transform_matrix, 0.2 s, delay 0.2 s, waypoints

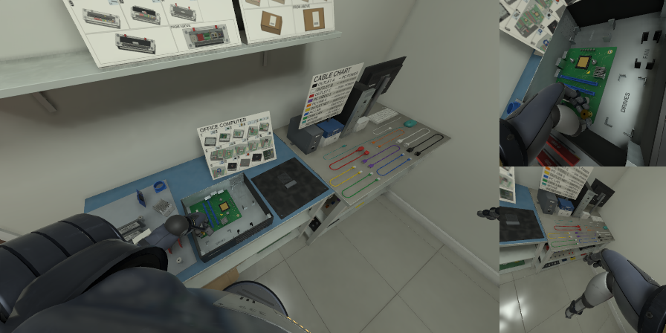R 409 -410 434, 0 0 -100, 100 0 0, 96, tips 15 -12 123, 21 106 124, 4 106 125, -13 107 122, -28 104 102. L 286 319 43, -20 -4 -98, -96 -19 21, 16, tips 15 -30 125, 24 -61 125, 6 -61 125, -10 -40 66, -22 -39 60. Base. Camera 122 29 788, 60 24 -76, 37 -93 0
right matrix: 0.000 1.000 0.000 0.409 1.000 0.000 0.000 -0.410 0.000 0.000 -1.000 0.434; gripper: 0.096; thumb: 0.015 -0.012 0.123; index: 0.021 0.106 0.124; middle: 0.004 0.106 0.125; ring: -0.013 0.107 0.122; little: -0.028 0.104 0.102
left matrix: 0.196 -0.960 -0.202 0.286 -0.981 -0.191 -0.041 0.319 0.001 0.206 -0.978 0.043; gripper: 0.016; thumb: 0.015 -0.030 0.125; index: 0.024 -0.061 0.125; middle: 0.006 -0.061 0.125; ring: -0.010 -0.040 0.066; little: -0.022 -0.039 0.060
base: 0.000 0.000 0.000

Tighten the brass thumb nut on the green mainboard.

right matrix: 0.000 1.000 0.000 0.410 1.000 0.000 0.000 -0.410 0.000 0.000 -1.000 0.433
left matrix: -0.597 -0.785 -0.162 0.287 -0.802 0.585 0.122 0.317 -0.001 0.203 -0.979 0.043; gripper: 0.000; thumb: 0.020 -0.067 0.107; index: 0.021 -0.045 0.118; middle: 0.005 -0.045 0.117; ring: -0.010 -0.040 0.062; little: -0.021 -0.039 0.057
